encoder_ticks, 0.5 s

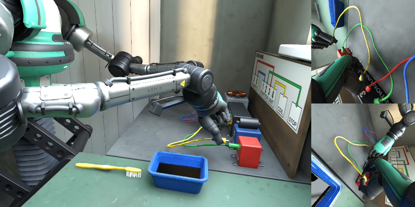R joints 43 60 -46 103 71 -48 -55, 546 -241 68, 47 -20 -86, 26 96 -8, 1, tips 17 35 107, 19 57 108, 6 45 62, -10 44 55, -22 42 51. L joints 56 2 -48 60 45 -60 -91, 634 -63 39, 70 5 -71, 29 89 35, 0, tips 19 -37 106, 20 -53 108, 7 -44 64, -10 -42 57, -22 -41 52. Torso joints 274. Base. Camera 327 -691 329, 10 94 -32, 99 -10 1
2536,2731,1521,3221,2858,1496,1424,1,17,35,107,19,57,108,6,45,62,-10,44,55,-22,42,51,2686,2067,1502,2735,2566,1369,1015,0,19,-37,106,20,-53,108,7,-44,64,-10,-42,57,-22,-41,52,274,0,0,2048

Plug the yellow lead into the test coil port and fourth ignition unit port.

2537,2731,1521,3220,2859,1496,1424,0,20,43,103,20,50,104,6,45,62,-10,44,55,-22,42,51,2686,2070,1504,2744,2566,1362,1020,16,17,-25,107,17,-68,108,6,-43,74,-10,-41,64,-21,-40,59,274,1,0,2048
